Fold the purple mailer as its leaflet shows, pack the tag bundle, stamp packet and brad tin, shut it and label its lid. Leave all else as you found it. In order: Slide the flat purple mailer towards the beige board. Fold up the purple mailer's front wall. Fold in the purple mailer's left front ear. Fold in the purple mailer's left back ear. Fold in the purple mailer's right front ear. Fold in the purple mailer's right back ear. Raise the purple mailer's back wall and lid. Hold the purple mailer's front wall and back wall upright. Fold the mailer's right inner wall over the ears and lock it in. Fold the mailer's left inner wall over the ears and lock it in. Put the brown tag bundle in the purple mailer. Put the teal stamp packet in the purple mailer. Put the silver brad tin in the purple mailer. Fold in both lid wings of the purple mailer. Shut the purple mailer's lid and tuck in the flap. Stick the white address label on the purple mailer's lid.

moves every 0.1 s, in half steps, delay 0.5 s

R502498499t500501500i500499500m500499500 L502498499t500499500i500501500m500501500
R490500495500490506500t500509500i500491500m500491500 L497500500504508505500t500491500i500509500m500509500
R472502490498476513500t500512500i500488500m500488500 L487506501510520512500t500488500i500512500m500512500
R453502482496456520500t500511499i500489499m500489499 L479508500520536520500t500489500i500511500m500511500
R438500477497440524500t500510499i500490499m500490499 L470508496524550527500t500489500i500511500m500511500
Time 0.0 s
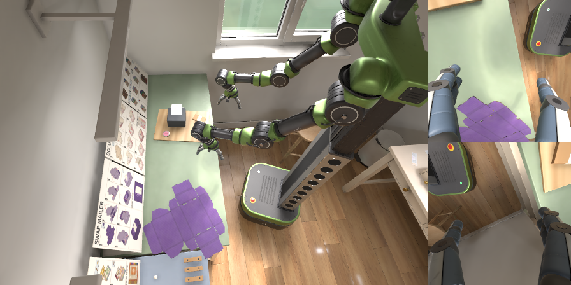C558 R552815525500600500404500527126t500425646i512574647m488574647e613729507 L520815426500600500596500473126t500575645i512426647m488426647e579726405

R434496473500428524500t500511500i500489500m500489500 L469506495523560530500t500489500i500511500m500511500
R436496468501422523500t500512500i500488500m500488500 L472502492521568530500t500489500i500511500m500511500
R440496467503420521500t500512500i500488500m500488500 L478496490518572530500t500489500i500511500m500511500
R443496465504420520500t500512500i500488500m500488500 L483492486512574529500t500489500i500511500m500511500
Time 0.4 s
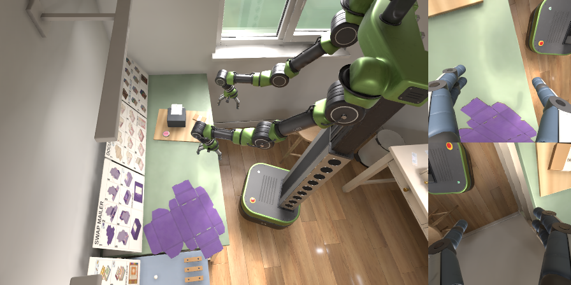C558 R548816524495600499401495517108t500437646i512562647m488562647e612728506 L518816427495600505593506464109t500564646i512438647m488438647e581727404

R446496462504420520500t500512500i500488500m500488500 L489488481508574528500t500489500i500511500m500511500
R449498460504420523500t500512500i500488500m500488500 L494486478502574527500t500489500i500511500m500511500
R448498455501420526500t500512500i500488500m500488500 L499484474497570524500t500496500i500503500m500503500
R448500452500420527500t500512500i500488500m500488500 L503484473494566521500t500487498i500510499m500510499
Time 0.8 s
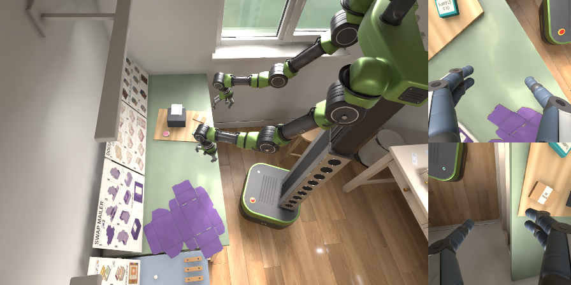C558 R536816519483598493405482474080t500450645i512548647m488548647e609727503 L513817426484596522571527435082t500550646i512451647m488451647e588732400

R444498448498420528500t500512500i500488500m500488500 L505484472490556516500t500497499i500503499m500503499
R444498445497420527500t500512500i500488500m500488500 L505486475491548514500t500488498i500510499m500510499
R447496445500424524500t500512500i500488500m500488500 L506490482492534509500t500503500i500499500m500499500
R451494450501430520500t500504499i500497499m500497499 Lt500504501
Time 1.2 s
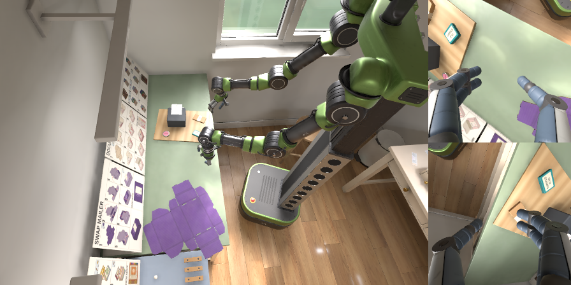C558 R526816512476596485430473434051t500465646i512534647m488534647e608727500 L511815423482593533533537413059t500538646i512462647m488462647e596735397

R460492457504440517500t500512495i500490497m500490497
R470492468506448513500t500504499i500497499m500497499
R484494479506464510500t500511497i500491498m500491498 L502498499
R492496491505480506500t500497503i500501502m500501502
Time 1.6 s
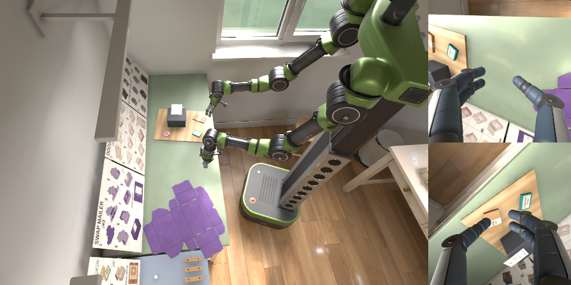C558 R517816503472592472471464411022t500480646i512520647m488520647e608727497 L511813419484593534503535406043t500530644i512469646m488469646e602737395

Rt500503500i500497500m500497500
R502498499t500494503i500503502m500503502
Rt500496501i500502501m500502501 L503498500
hold
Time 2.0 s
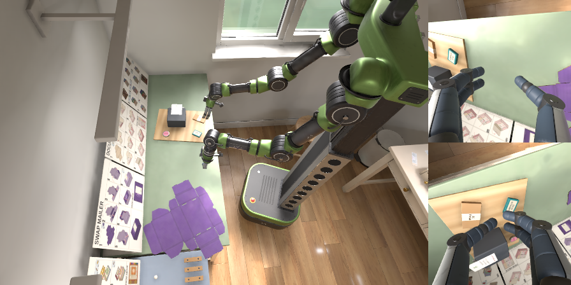C558 R511815497475591466503466406007t500488643i512513645m488513645e606726496 L511813418485593534500534406052t500535646i512466646m488466646e602738394

R503498500
hold
R504496502 L504498502
R506496500 L504496502
